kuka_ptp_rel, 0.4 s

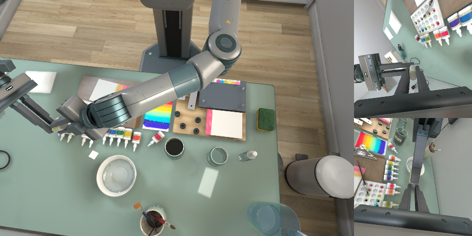R joints 94 55 -84 89 -76 59 -57, 754 -280 206, 44 52 -74, 89 -16 42, 11. L joints 90 2 -81 57 -62 48 22, 753 -247 221, 11 -84 -53, 41 53 -75, 19. Torso joints 553. Base. Camera 863 145 770, -31 -5 -95, -12 99 -1

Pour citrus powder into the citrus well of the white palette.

R: GRIP(3.7)
L: PTP_REL {A1 -2.34, A2 -0.60, A3 5.33, A4 -0.14, A5 -5.64, A6 2.91, A7 -47.52}
L: GRIP(13.8)
